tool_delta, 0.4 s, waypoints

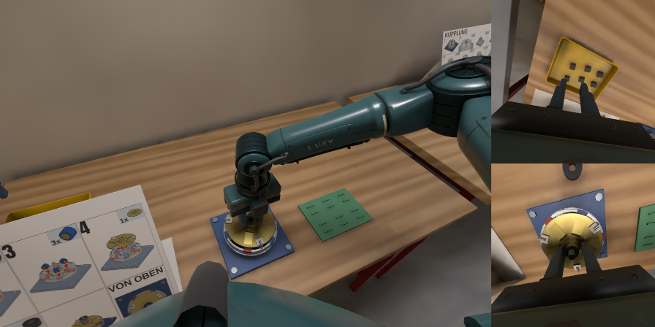R 14 480 291, 0 100 0, 92 0 39, 33. L -548 399 297, -1 100 1, 83 0 56, 26. Base. Head -8 45. Camera 566, 0 71 70, 100 0 0

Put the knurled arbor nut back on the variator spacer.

R500499493501500500505 L500500500501500500500 B500500500
